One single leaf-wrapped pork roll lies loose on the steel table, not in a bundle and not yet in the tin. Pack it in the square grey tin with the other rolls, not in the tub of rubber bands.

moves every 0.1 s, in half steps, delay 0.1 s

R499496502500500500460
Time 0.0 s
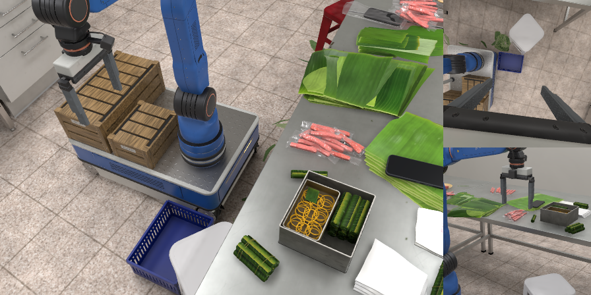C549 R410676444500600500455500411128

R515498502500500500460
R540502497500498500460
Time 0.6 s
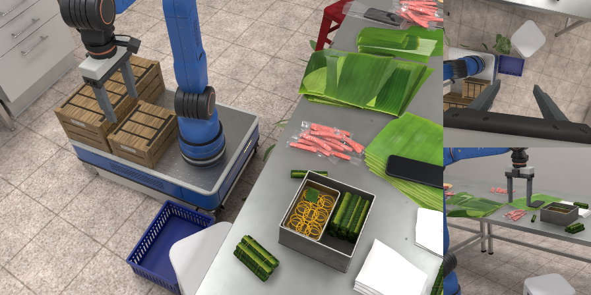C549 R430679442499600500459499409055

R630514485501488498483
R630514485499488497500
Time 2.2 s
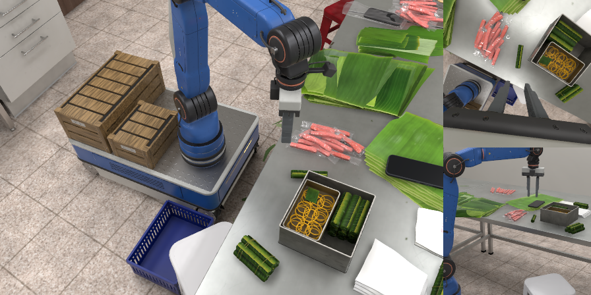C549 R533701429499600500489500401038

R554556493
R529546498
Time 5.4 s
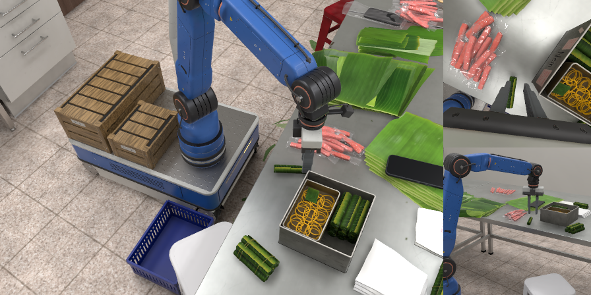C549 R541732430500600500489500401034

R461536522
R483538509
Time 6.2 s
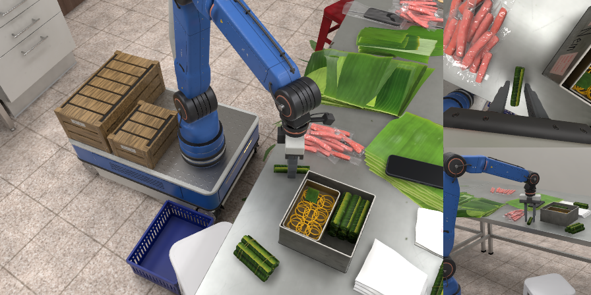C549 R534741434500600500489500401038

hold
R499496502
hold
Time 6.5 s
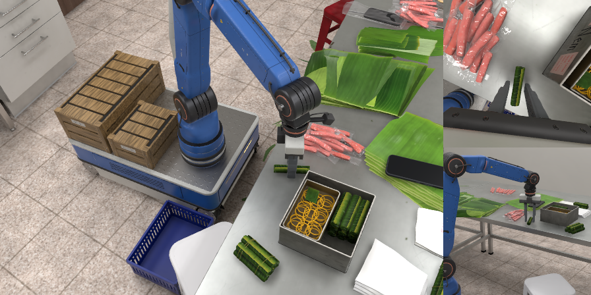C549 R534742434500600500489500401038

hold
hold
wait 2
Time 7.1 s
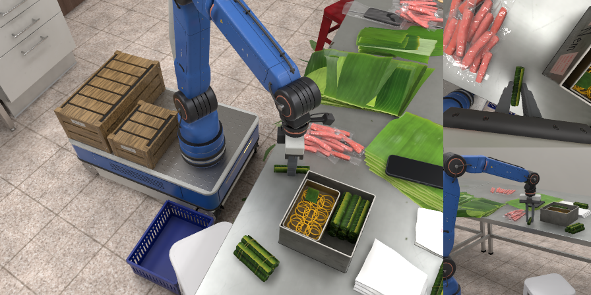C549 R534742434500600500489500401021

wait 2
R499470502
R500442500500498500500
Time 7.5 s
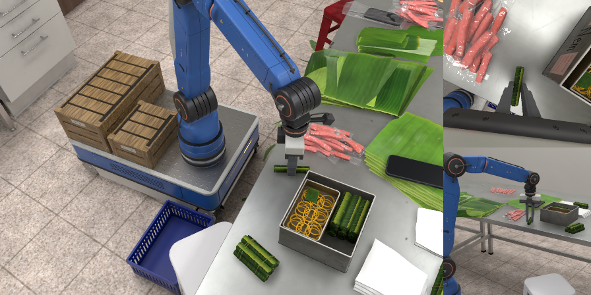C549 R534741434500600500489500401020

R503406495500486500500
R510390487500470500500
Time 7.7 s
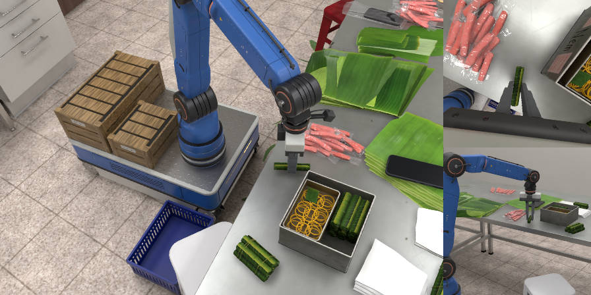C549 R534734433500600500490500400020

R521394466500454500500
R536416444500442500500
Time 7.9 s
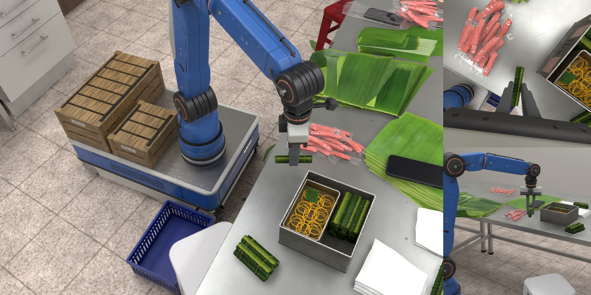C549 R536723432500600500503500400020

R545446427500438500500
R548466422500436500500
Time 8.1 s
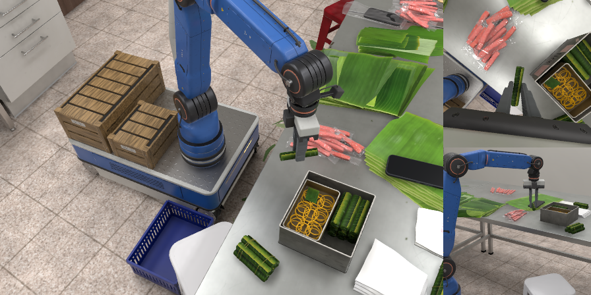C549 R540716425500600500524500403020

R548486417500436500500
R549496415500436500500
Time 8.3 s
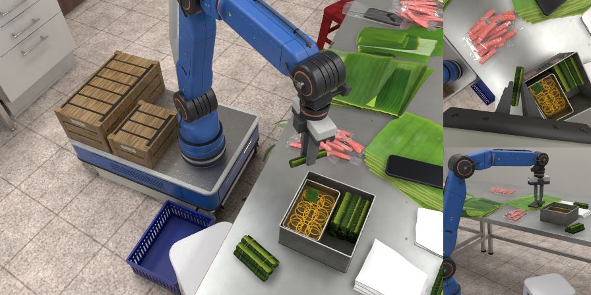C549 R545713417500600500545500410020

R554500411499438497500
R558502408499440497500
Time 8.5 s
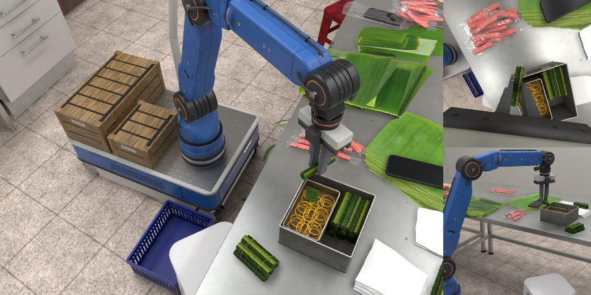C549 R550713408500600501563501423020

R553506413498448499500
R546510425498460499500
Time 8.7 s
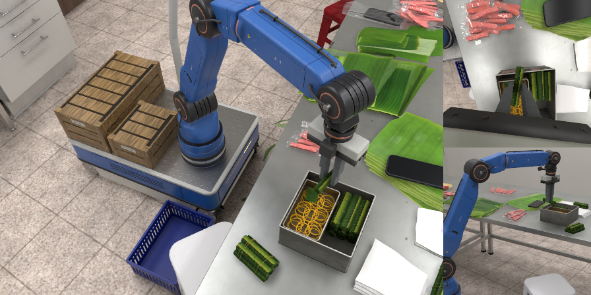C549 R556714399500600501578500437020

R533512445498476499500
R521512466498488499500
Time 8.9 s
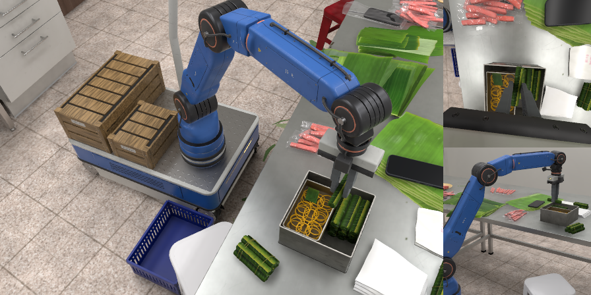C549 R560715391500600501585500447020

R510506485
hold
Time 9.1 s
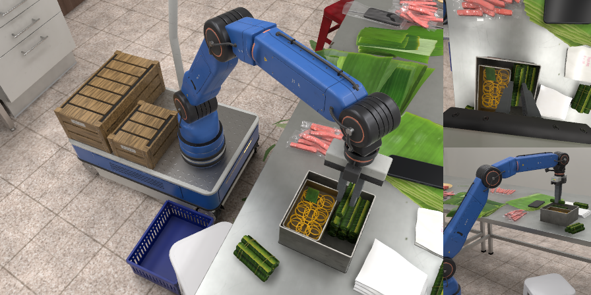C549 R562717389500600501587500450020

hold
hold
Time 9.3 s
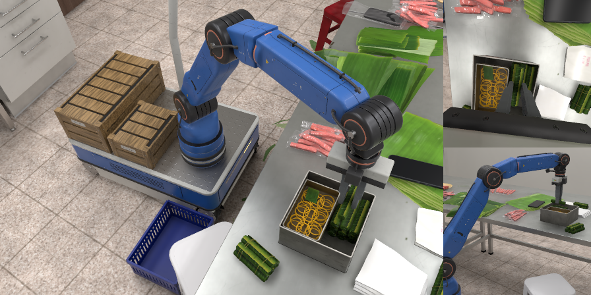C549 R562717388500600500587500450020

R501508503
R500520504
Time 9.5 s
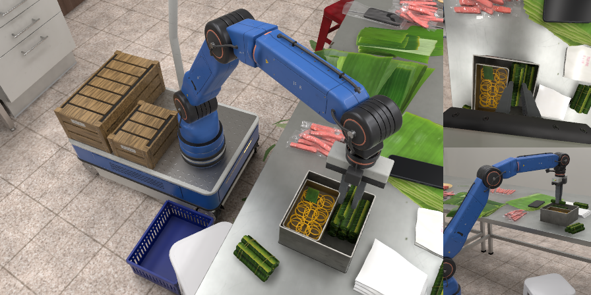C549 R562718388500600500587500450020

R500526504
R500522504
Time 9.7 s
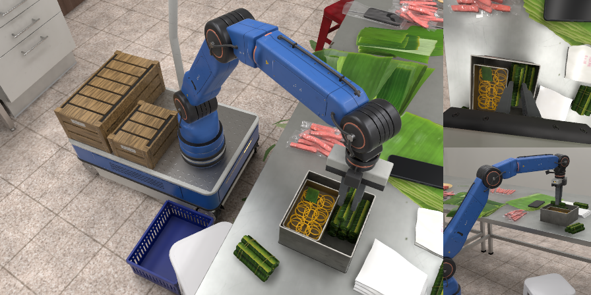C549 R562721388500600500587500450020

R501514503
R499508502
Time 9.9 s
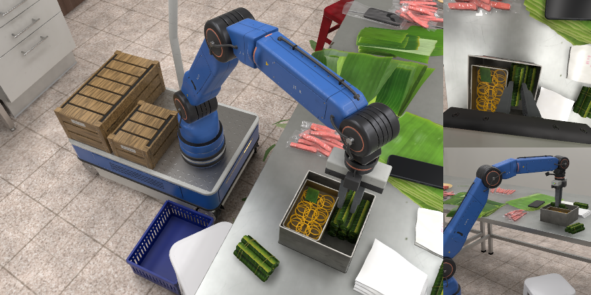C549 R563723389500600500587500450020

hold
hold
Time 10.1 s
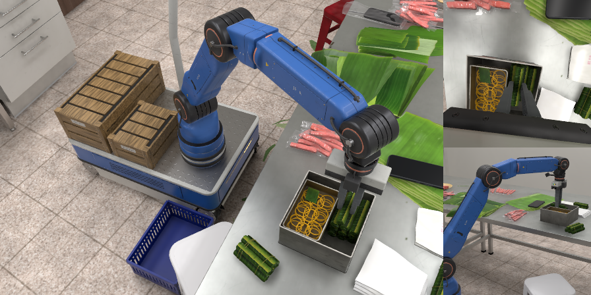C549 R562724388500600500587500450020

hold
R501496503497500501509
hold
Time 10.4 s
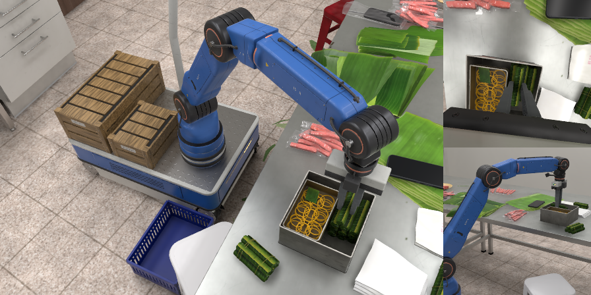C549 R563724388500600500587500450020

R498494503500500500500
hold
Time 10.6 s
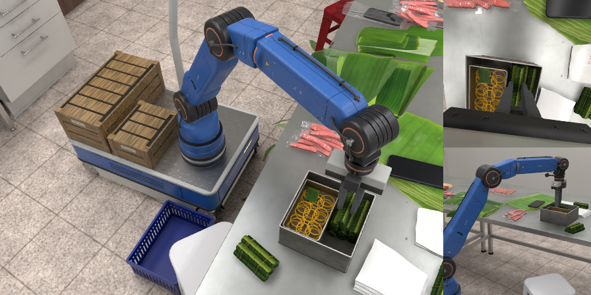C549 R563724388500600499587500450020

hold
R501496503
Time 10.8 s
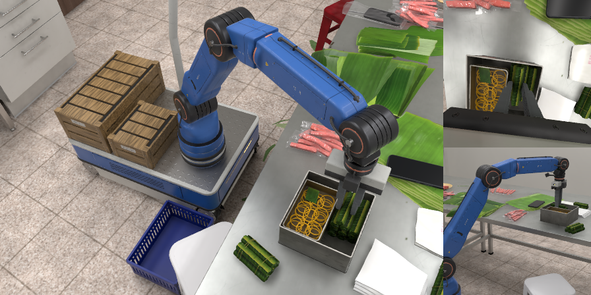C549 R562724388500600500587500450029

R501494503
R501480503
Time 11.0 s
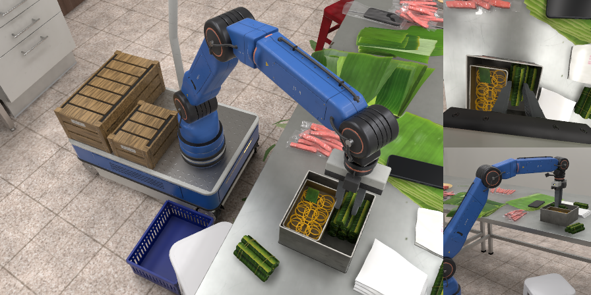C549 R563724388500600500587500450029

R499462502
R499436502
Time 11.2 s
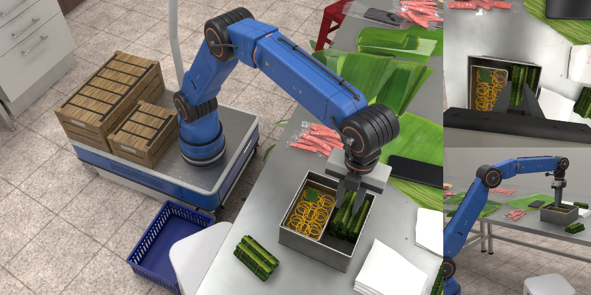C549 R563721388500600500587500450029

R499416502500500500540
R501404503500500500540
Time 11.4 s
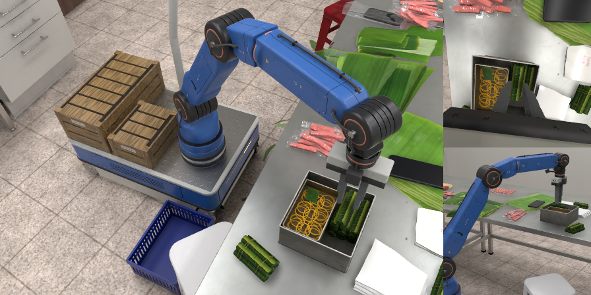C549 R563713388500600500587500450029

R501406503500500500540
R499422502500500500540
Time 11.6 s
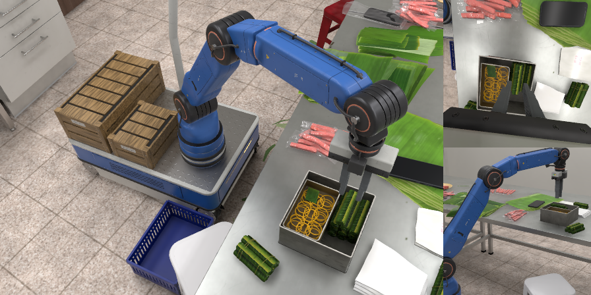C549 R563704389500600500587499450029

R498442503500500500540
R498466503500500500540
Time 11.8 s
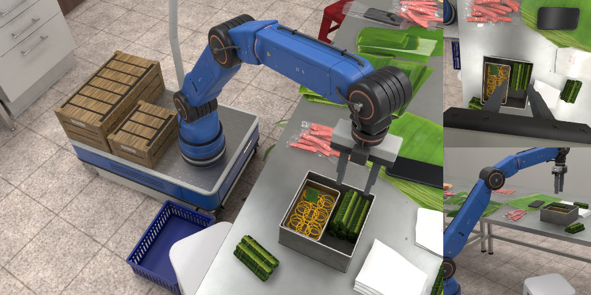C549 R563698388500600500587499450069

R500484504500500500540
R499496502500500500540
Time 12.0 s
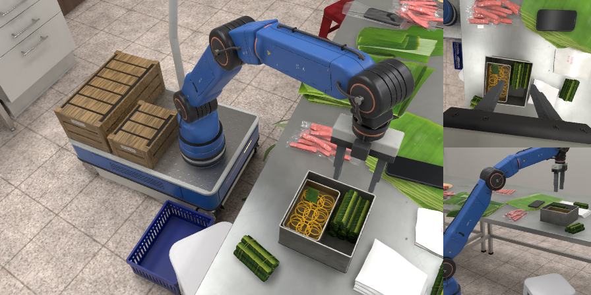C549 R563696389500600499587499450081

R499498502500500500540
R499496502500500500519
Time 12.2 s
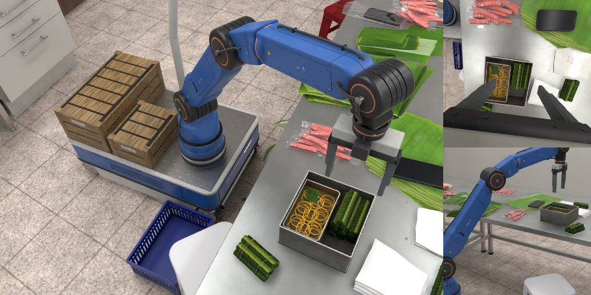C549 R562697389500600500587499450121

hold
hold
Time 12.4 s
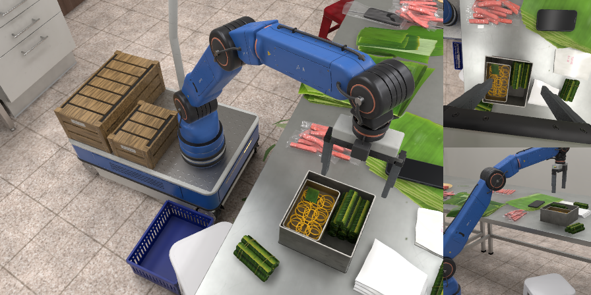C549 R563697389500600500587500450128

hold
hold
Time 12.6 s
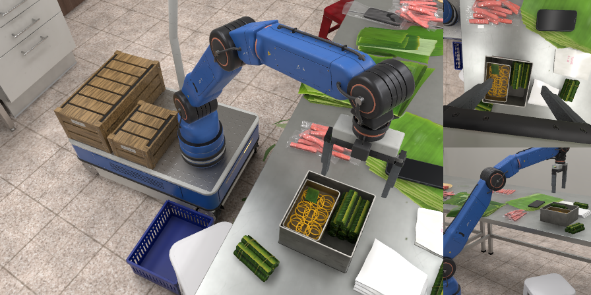C549 R563697389500600500587500450128

hold
hold
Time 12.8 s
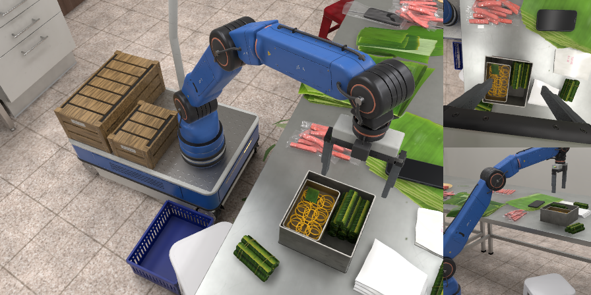C549 R563697389500600500587500450128

hold
hold
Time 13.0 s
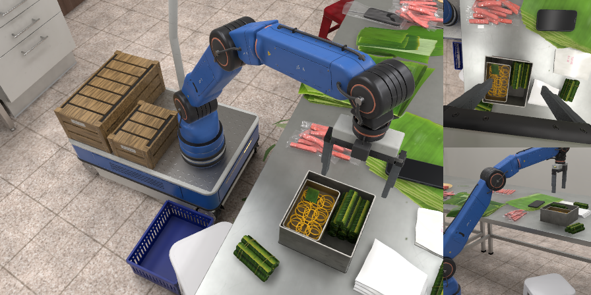C549 R563697389500600500587500450128

done
